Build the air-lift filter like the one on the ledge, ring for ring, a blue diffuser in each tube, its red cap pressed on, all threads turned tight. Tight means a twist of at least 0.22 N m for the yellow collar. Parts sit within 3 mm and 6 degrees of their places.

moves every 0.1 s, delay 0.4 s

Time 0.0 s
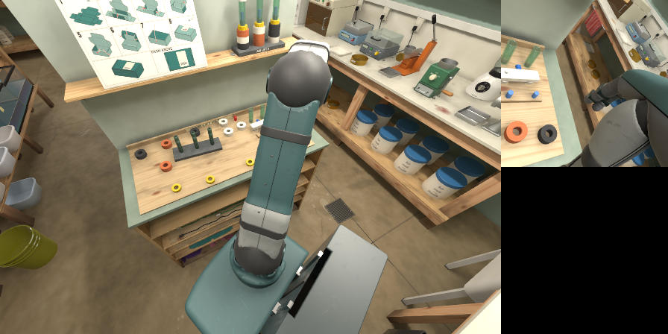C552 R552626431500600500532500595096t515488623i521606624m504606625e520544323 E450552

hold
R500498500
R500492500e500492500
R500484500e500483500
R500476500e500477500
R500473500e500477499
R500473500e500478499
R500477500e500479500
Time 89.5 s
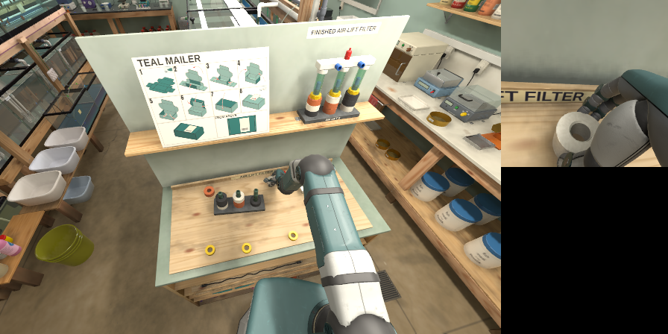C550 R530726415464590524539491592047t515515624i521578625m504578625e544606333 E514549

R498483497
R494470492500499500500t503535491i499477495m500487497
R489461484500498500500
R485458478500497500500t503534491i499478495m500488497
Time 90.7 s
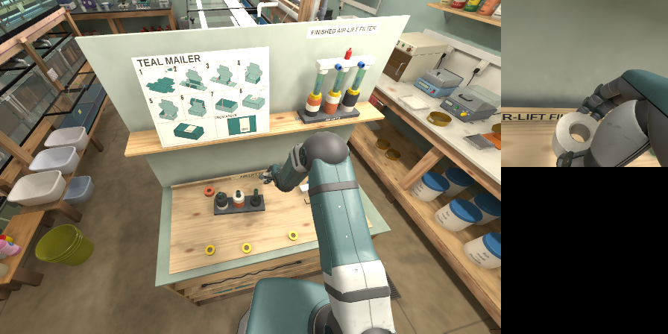C550 R521699400462590522532491594047t515515624i522577625m504577625e540577322 E514549

R485507480499496500500
R491513490
hold
hold
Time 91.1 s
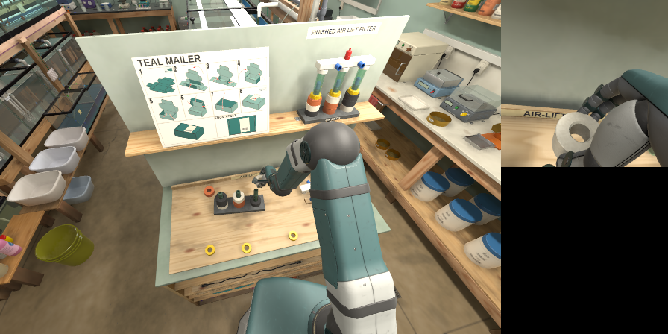C550 R510687384461590518523490597047t515515624i521577625m504577625e535563312 E514549

hold
R500500500
R500503500
R500506499
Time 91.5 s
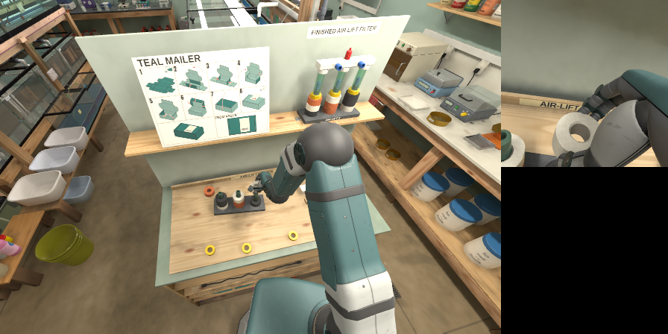C550 R507691380460590517521491597047t515515624i521577625m504577625e533565312 E514549

R499510499
R499513500
R500520500
R501529500
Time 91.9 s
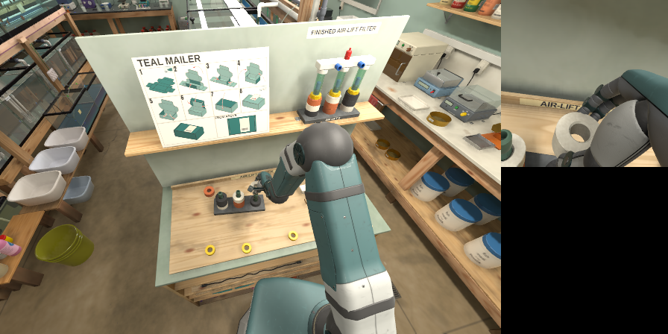C550 R507691380460590516521491597047t515515624i521577625m504577625e533565313 E514549

R501535500
R500535500
R500530499
R500522499
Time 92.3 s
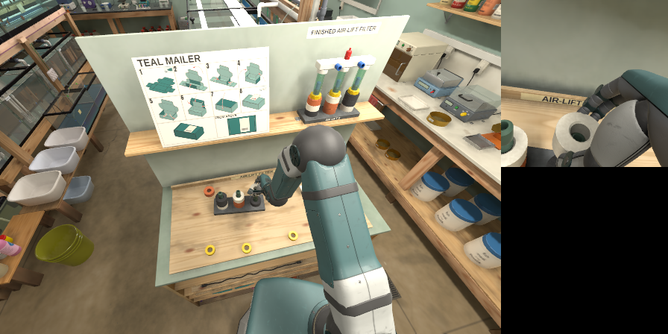C550 R507698380460590516521491597047t515515624i521577625m504577625e532572318 E514549

R501514500
hold
hold
hold
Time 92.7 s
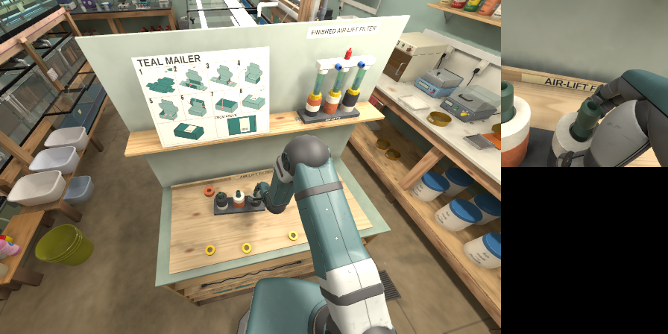C550 R507712380460590516521491597047t516515624i521577625m504577625e530583324 E514549

R500500500t501524495i500484497m500492498
Rt500508499i500495499m500497499
Rt500499500i500501500m500501500
Rt500497500i499503500m500503500
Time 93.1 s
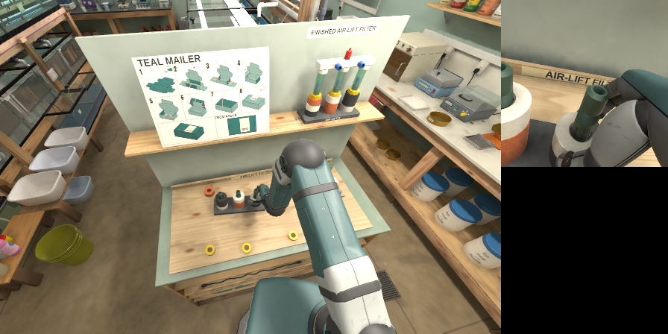C550 R507714380460590516521491597047t516515624i521577625m504577625e530585324 E514549

Rt500495500i500505500m500505500
Rt500489500i500512500m500513500
Rt500491500i500510500m500509500
Rt500496500i500505500
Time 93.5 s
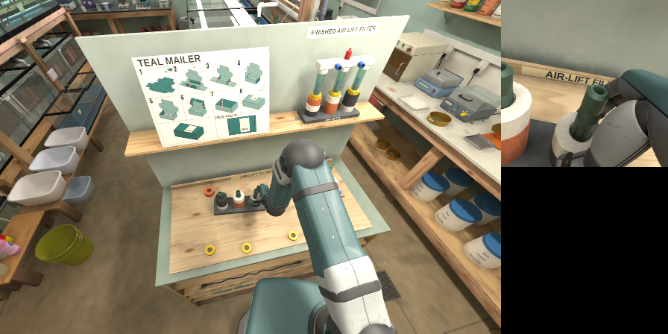C550 R507714380460590516521491597051t516513624i521579625m504578625e530585324 E514549

hold
hold
R500497500
R500486500
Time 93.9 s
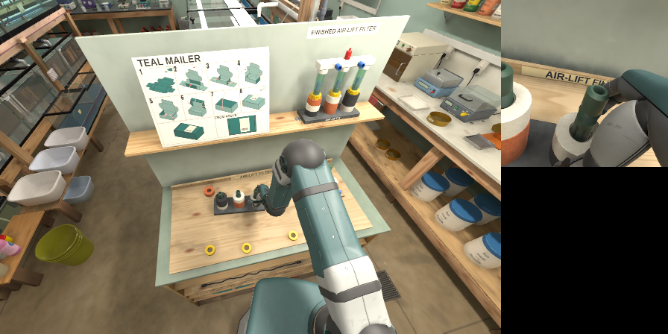C550 R507714380460590516521491597069t516504625i521588626m504588625e530585324 E514549

R498474500501499499500
R491462502501495497500
R481456504500491494500
R473461505500487491500t500501500
R470471507501485490500
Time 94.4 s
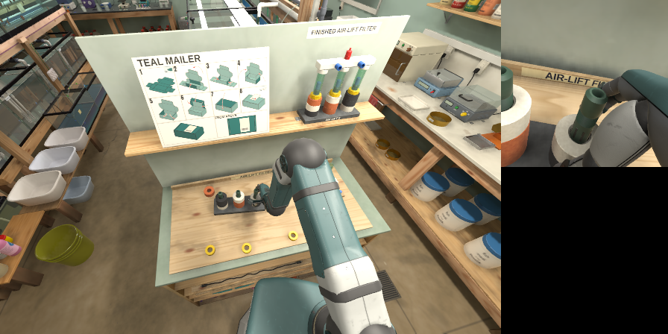C550 R507712380460590516521491597069t516504624i521589626m504589625e530583323 E514549

R468479507501484489500
R467484507502484490500
R467488507502484490500
R467491506502484490500
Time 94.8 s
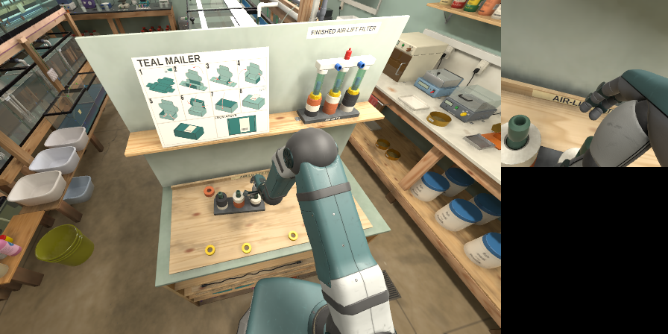C550 R501696382466593513509489599069t516504624i521589626m504589625e529570315 E514549

R467494507502484490500
R467496506502484490500
R466499506502484490500
R467500506503484490500
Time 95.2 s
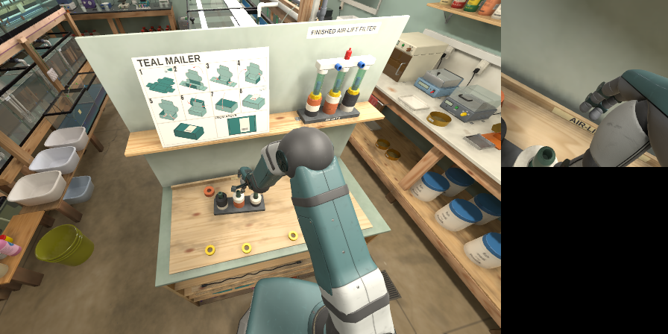C550 R488689384478597509484487598069t516505624i521589626m504589625e525566311 E514549

R467503506503484491500
R466505506503484491500
R466510506503484491500
R466513506504484491500
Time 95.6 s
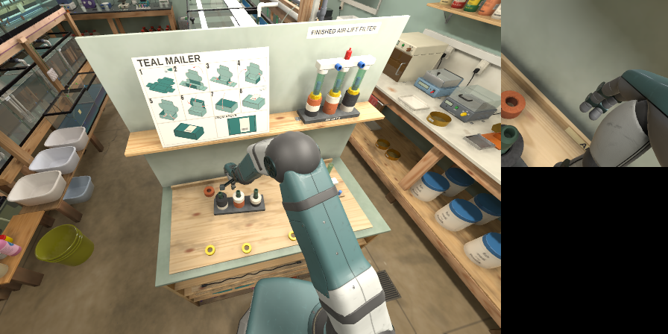C550 R475687387491599508460489591069t516505624i521589626m504589625e519569310 E514549

R467518506504484491500
R467524505504484491500
R471534505503486492500
R476540504503489494500
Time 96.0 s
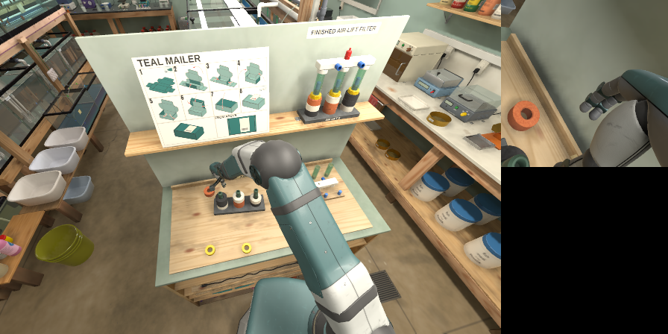C550 R461690390503599512439492579069t516505624i521589626m504589625e512575312 E514549

R485538502502493496500
R492529500
R498516499501499500500
hold
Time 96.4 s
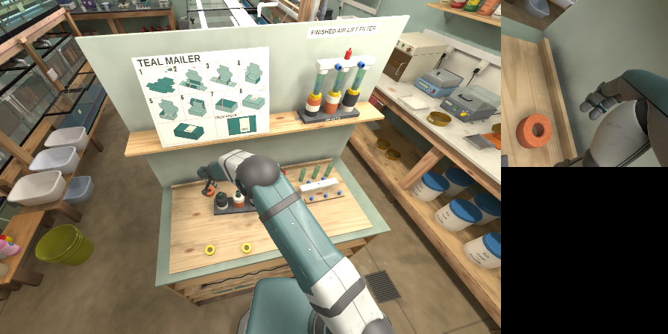C550 R449700393513597518422498563069t516505624i521589626m504589625e504589314 E514549

R500500500
hold
R500501501
R499508506
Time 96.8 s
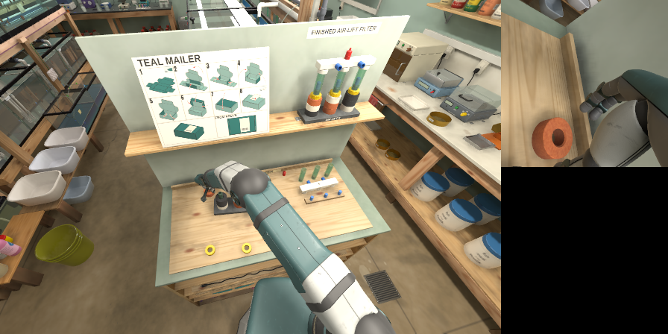C550 R445712393515597521418500557069t516505624i521589626m504589625e501601316 E514549

R497516510
R497524509
R498528506
R500525502
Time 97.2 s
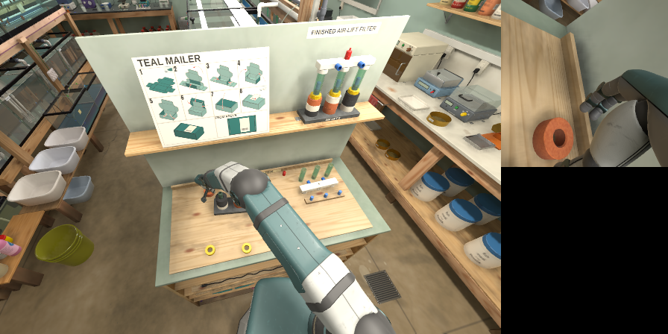C550 R444713394515597521418500557069t516505624i521589626m504589625e501601316 E514549

R500518501
R500509500
hold
hold
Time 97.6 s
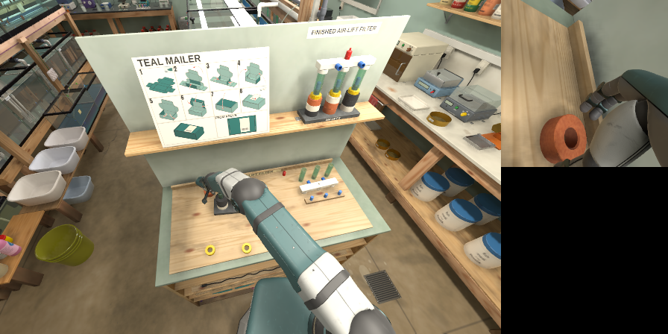C550 R444723397515597521418500558069t516505624i521589626m504589625e501612318 E514549

hold
hold
Rt500506500i500495500m501494500
Rt500512500i500489500m501488500
Ri500489500m500488500
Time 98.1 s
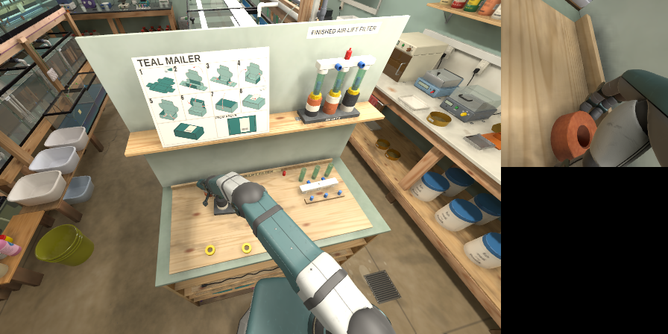C550 R443726397515597522418500558069t516505624i521589626m504589625e501617318 E514549

Rt499511500i500489500m500488500
Rt500504500i500498500m500500499
Rt501518497i500491498m500497498
Rt502532492i499483496m500493497
Rt503534491i499480496m500490498
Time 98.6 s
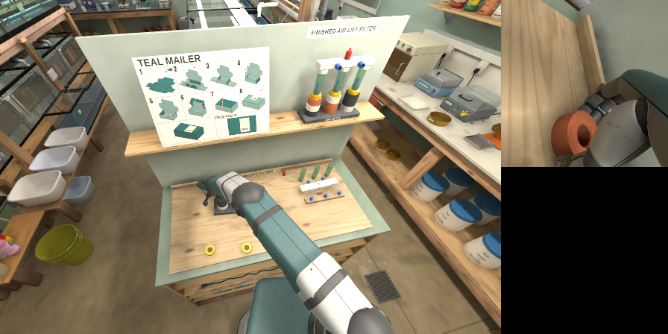C550 R443726397515597521418500558052t516513625i521580626m504580625e500617318 E514549

Rt503535490i499475495m501485497
Rm501485497
hold
hold
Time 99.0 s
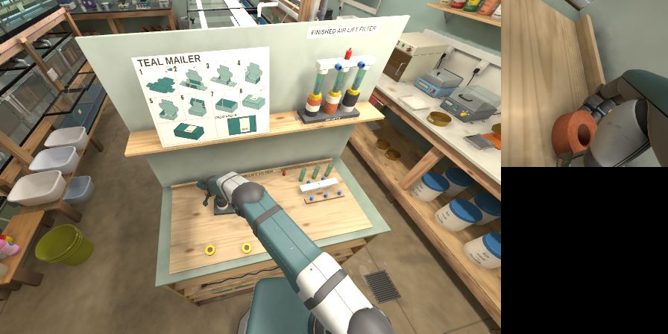C550 R443726397515597521418500558048t515516624i521579625m504579625e501617318 E514549

R501497500
R502485500500501500500
R504470499
R511457497500501500500
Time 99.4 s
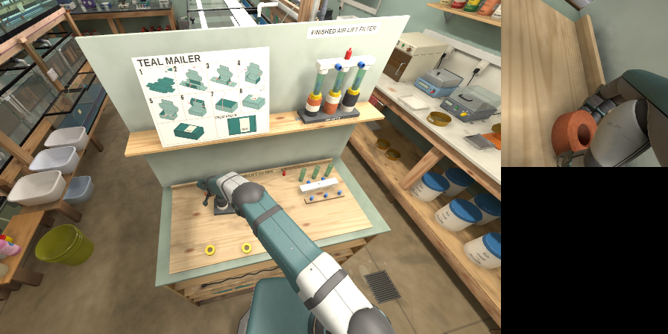C550 R443726397515597521418500558047t516516625i521578625m504578625e500617318 E514549

R520450494500502500500
R529451492499503500500
R537456490499504500500
R544463489499505500500
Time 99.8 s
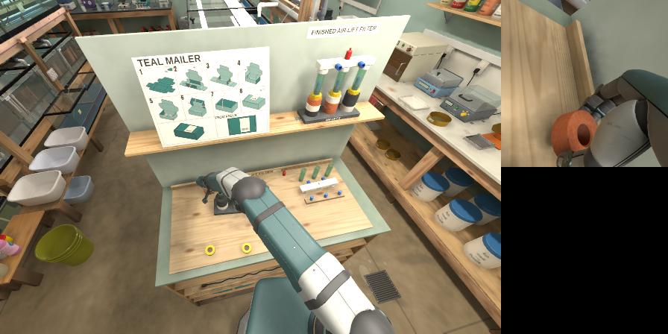C550 R446716396515597521419500558047t516516625i521578625m504578625e502606317 E514549

R549468487499506500500
R553474486499507500500
R555479486500507499500
R557484486500507499500
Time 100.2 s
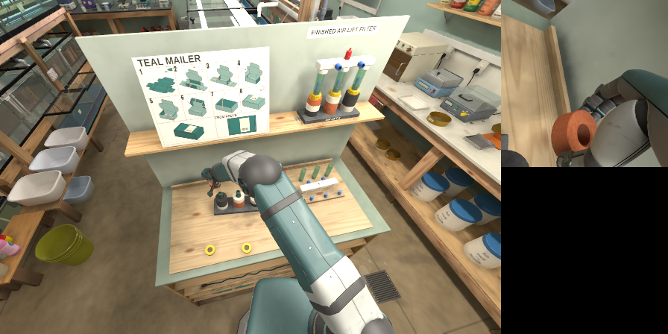C550 R459697392516597521422499563047t516516625i521578625m504578625e509583314 E514549

R558489486499508499500t502534491i499477495m501487497
R557495486499509500500
R554501487499509500500
R543508489500507500500
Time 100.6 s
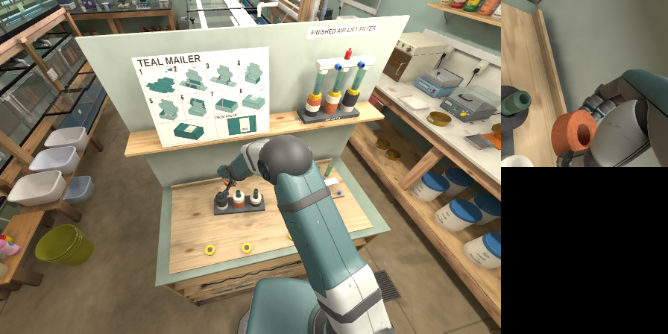C550 R478689387517597519428499569047t516516625i521578625m504578625e517571311 E514549

R529512493500504499500
R516510497500502499500
hold
Rt502533491i499478495
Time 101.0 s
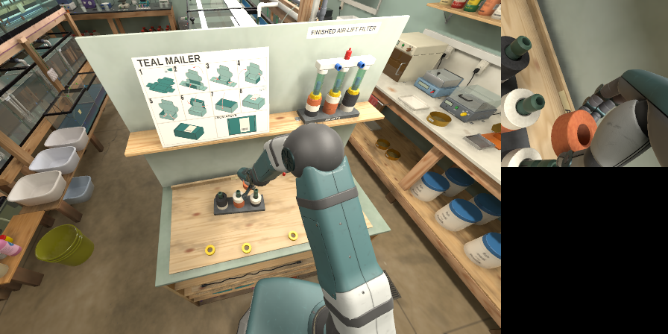C550 R502688381519597517438499578047t516516625i521578625m504578625e528562308 E514549

hold
hold
R501500500
R502501499
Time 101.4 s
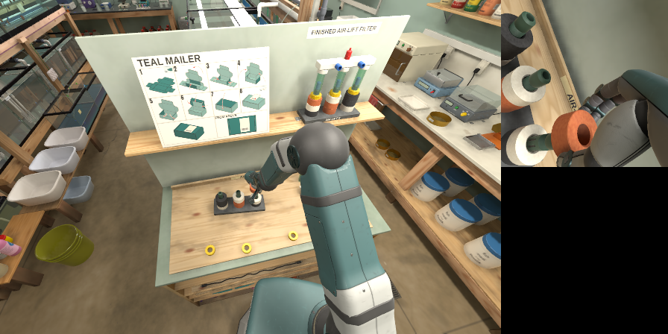C550 R506691380520597516439499579047t516516625i521578625m504578625e530562309 E514549

R502504499
R501508499
R500513500
R500518500
R500526500
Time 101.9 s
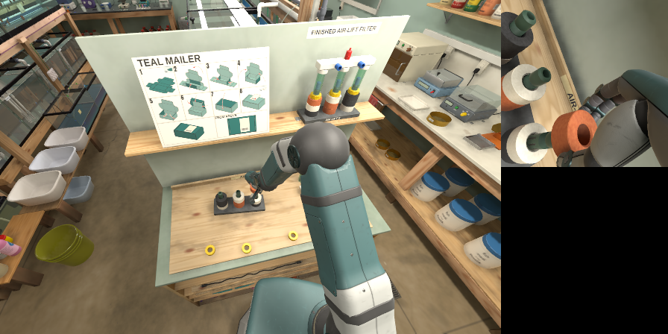C550 R506691380521596516439500579048t516516625i521578625m504578625e530563310 E514549

R500530500
R500527500
R500520500
R500510500
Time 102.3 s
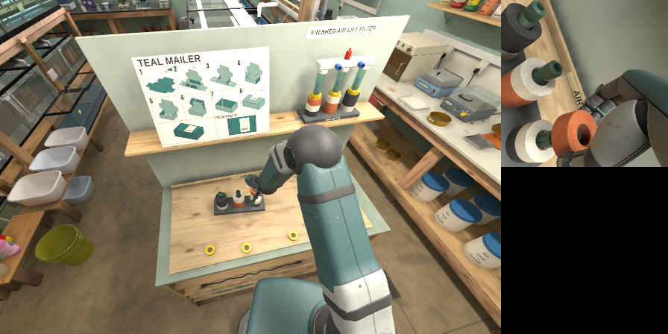C550 R506697380521596516439500579048t516516625i521578625m504578625e529566312 E514549

hold
hold
hold
Rt501517497i500489498m500494499
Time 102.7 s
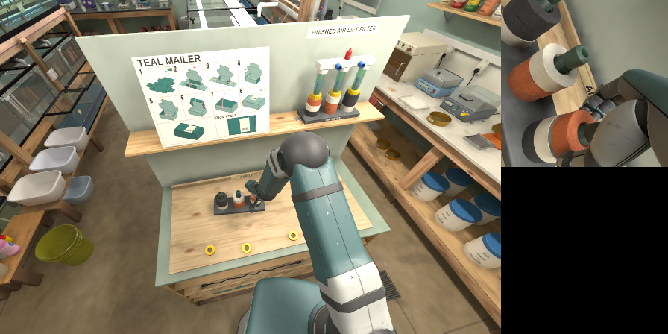C550 R506708380521597516439500579048t516516625i521578625m504578625e527575318 E514549

Rt500501500i500499500m500499500
Rt500498500i500502500m500502500
Rt500496500i500504500m500504500
Rt500490499i500510500m500511500
Rt500488500i500512500m500512500
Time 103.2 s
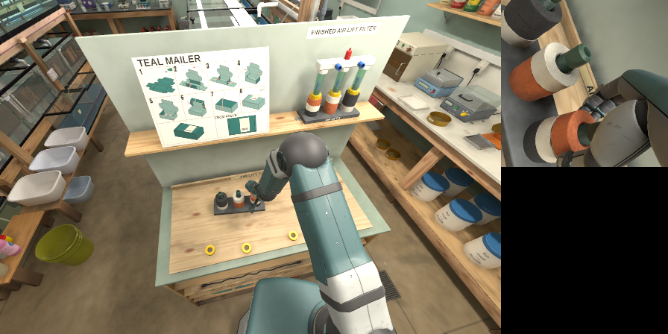C550 R506708380521596516439500579048t516515625i521579625m504579625e527575318 E514549

Rt500493500i500506500m500506500
Rt500499500i500501500
Ri500498500m500498500
hold
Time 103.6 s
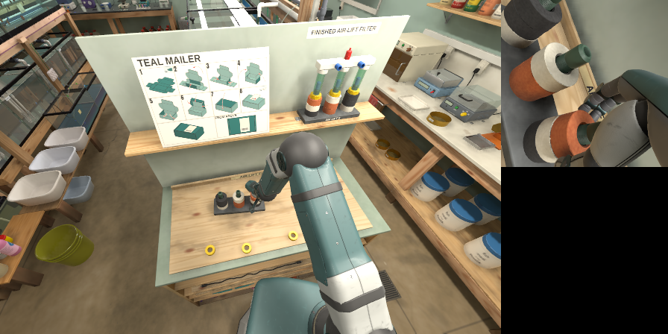C550 R506708380521596516439500579062t515508624i521585626m504586626e527575318 E514549

R500492500
R500479500
R497466495499500501500
R490458486499500502500
R480462475498499503500
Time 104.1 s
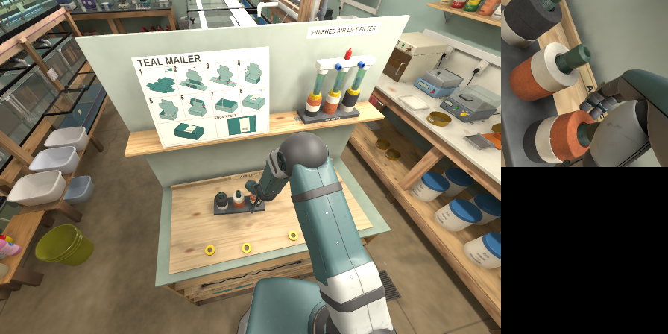C550 R506708380521596516439500579069t515505624i521589626m504589626e527575318 E514549

R471477465497497504500
R466494459496496504500
R464506458496496504500
R464513458496496505500
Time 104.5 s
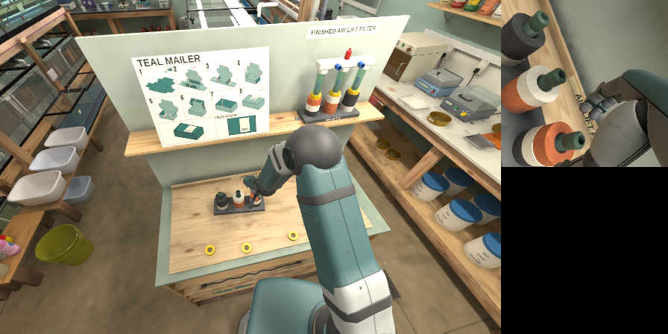C550 R502692374518597515439499579069t515505624i521589626m504589626e528562308 E514549

R464518458496496505500
R464521458496495504500
R464523459496495504500
R465525459496495504500
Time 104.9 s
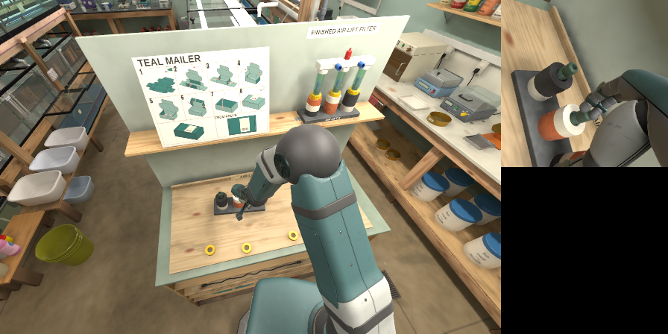C550 R490691360513599512435499576069t515505624i521589626m504589626e523558303 E514549

R466526459496495504500
R467527461496495503500
R467527463496495503500
R471525467497495503500
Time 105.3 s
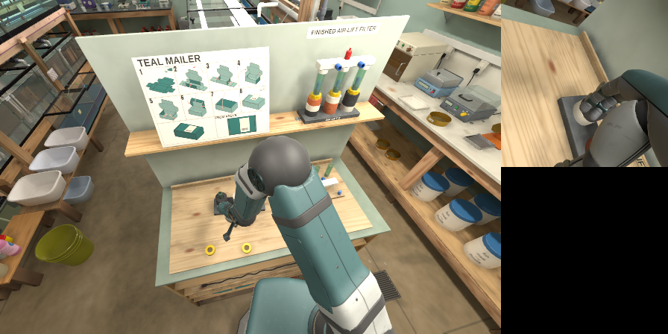C550 R474702340506600506429499571069t515505624i521589626m504589626e509564300 E514549

R478520473497496502500
R486512482
R494505491499499501500
R498501497
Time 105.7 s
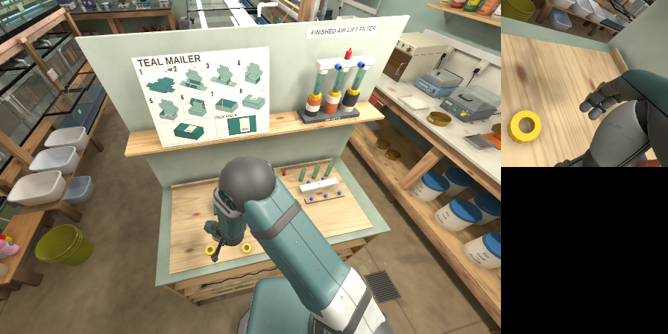C550 R461713325502600501424500565069t515505624i521589626m504589626e497574298 E514549

hold
hold
R498508500t500505500i500496500m500495500
R496516500
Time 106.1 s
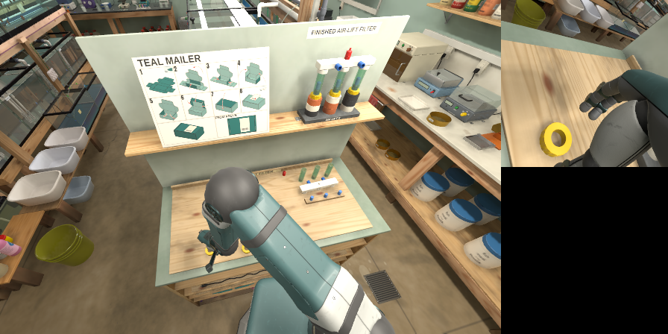C550 R458716321500600500423500564069t515505624i521589626m504589626e493576296 E514549

R495521500500499500500t500505500i500496500m500495500
R495521500t500504500i500496500m500496500
R497518500t500504500i500498500m500498500
R499514499t500514499i500491499m500495499
R501508499t500504500i500497500m500498500
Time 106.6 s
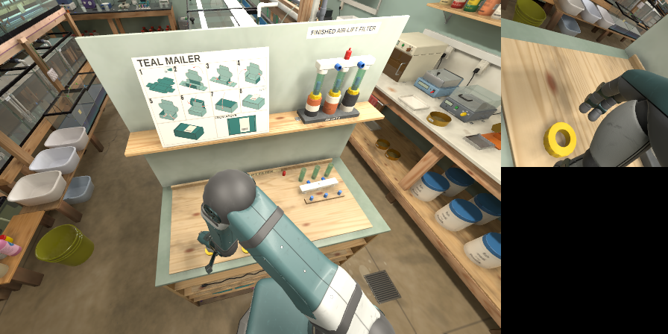C550 R456719321500600500423500564063t515508624i521586626m504585626e491580297 E514549

Rt500499500i500499500m500499500
Ri500503500m500502500
Rm500501500
Rt500506500i500494500m500494500
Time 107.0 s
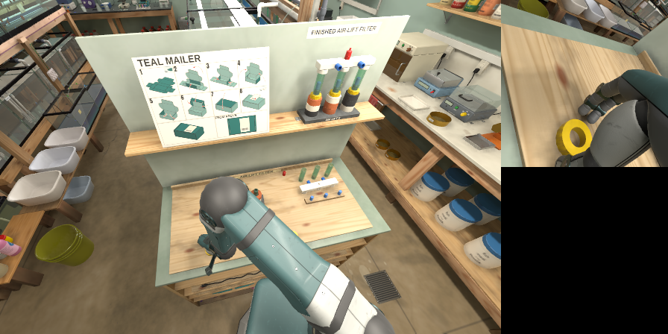C550 R455727320500600500422500563053t516514624i521582625m504582625e489587298 E514549

Rt500503500i500498500m500499500
Rt500509499i500495499m500497499
Rt500504500i500495500m500495500
Ri500496500m500495500
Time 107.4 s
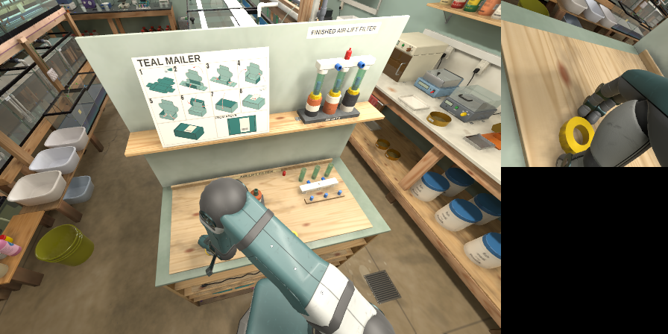C550 R455728320500600500422500563053t515513624i521581625m504581625e488588299 E514549

Rt500498501i500501501
R500500500t500502500i500499500m500500499
Rt500511498i500494499m500498499
Rt501519496i499489498m500496499
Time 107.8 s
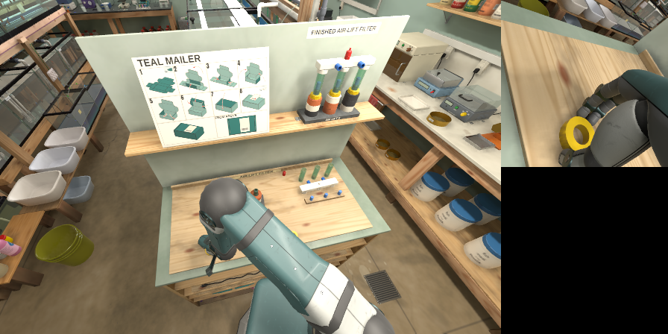C550 R455728320500600500422500563041t516520624i521576625m504577625e488588299 E514549

Rt501519496i499488498m500494499
Rt502519496i499487498m500492499
Ri500486497
hold
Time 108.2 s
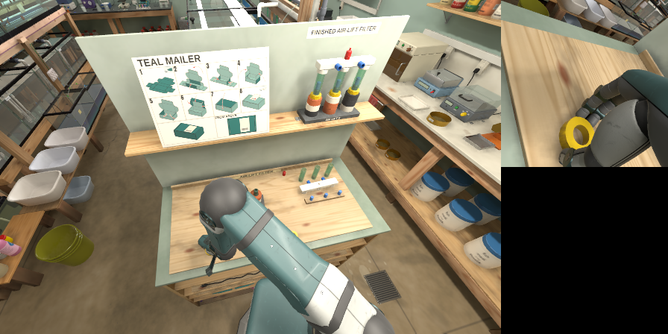C550 R455728320500600500422500563038t515521624i521574625m504575625e489588299 E514549

hold
R500498501t501516496i499490498m500494498
R501489508500501500500t501513497i499492498m500495498
R503478516500503500500
R505468528500506500500t501514497m501496499
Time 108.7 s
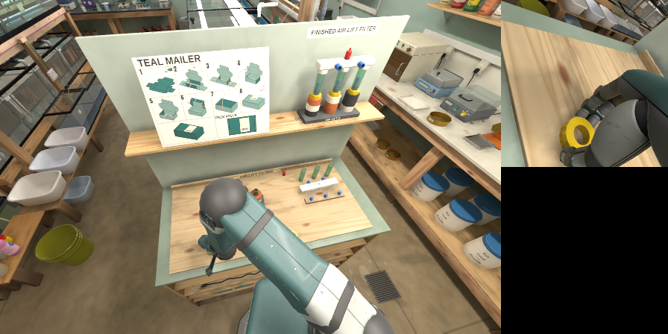C550 R455728320500600500422500563037t515522624i522573625m504574625e489588299 E514549

R507464537500508500500
R508462543500508500500
R508462545500508500500
R508463546500508500500
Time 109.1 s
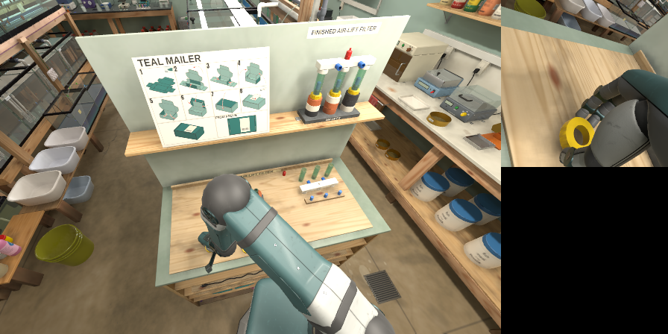C550 R456722325500600500424500565037t515521624i521573625m504573625e493581299 E514549

R509465546500508500500
R509467547500507500500
R509469548500507500500
R510473550501507500500
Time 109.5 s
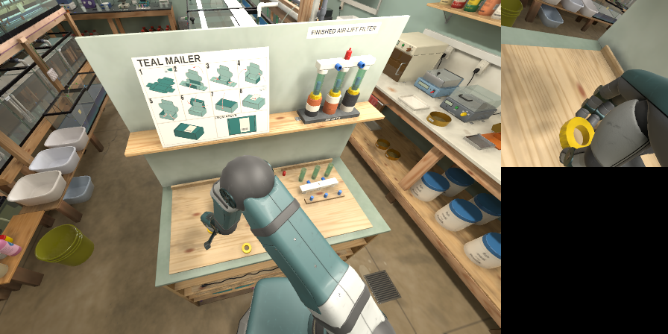C550 R458708340500600500432500573037t515521624i521573625m504574625e501572301 E514549

R510480548501506500500
R508496537500505500500
R505509524500503500500
R502510511t502515497m500495499
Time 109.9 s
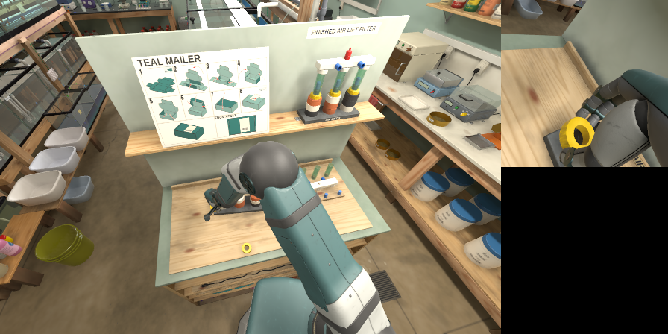C550 R461694359500600499440500580037t515521624i521573625m504574625e509566302 E514549

hold
R502500500
hold
hold
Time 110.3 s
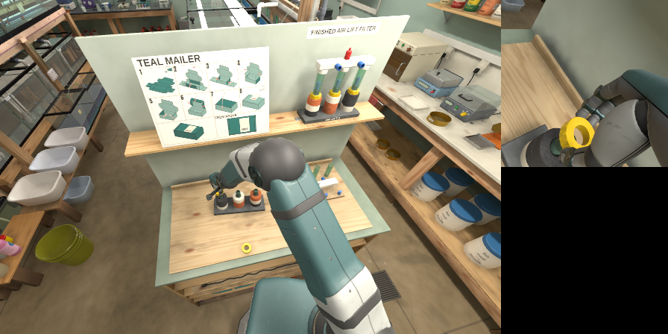C550 R464692375500600499446501584037t515521624i521573625m504574625e512570308 E514549

hold
R500503499
R500507499
R500511499
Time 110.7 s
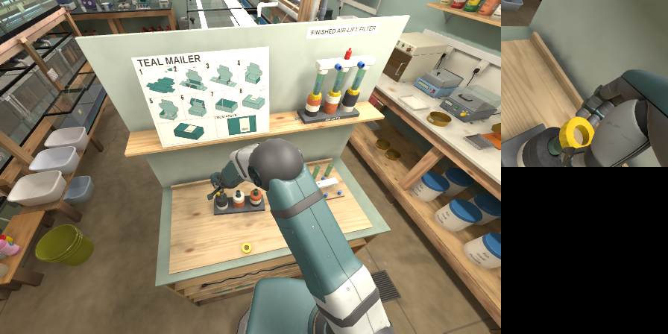C550 R464692376500600500446500584037t516521624i521573625m504574625e512570308 E514549

R500513499
R500513500
R500512500
R500511500
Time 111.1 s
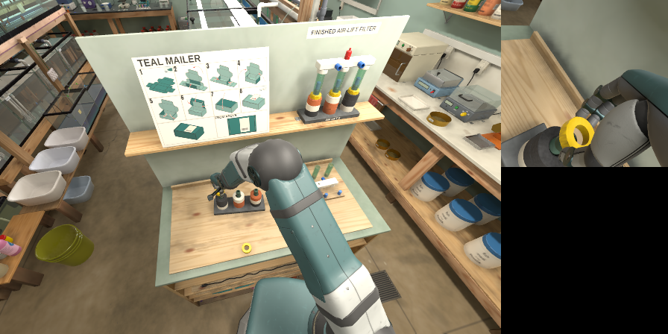C550 R464694376500600500446500584037t516521624i521573625m504574625e512571308 E514549

R500510500500501501500
R501506501499505503500
R502502502497509505500t500516497i499491499
R502501503496512508500t501518496i499490499m500495499
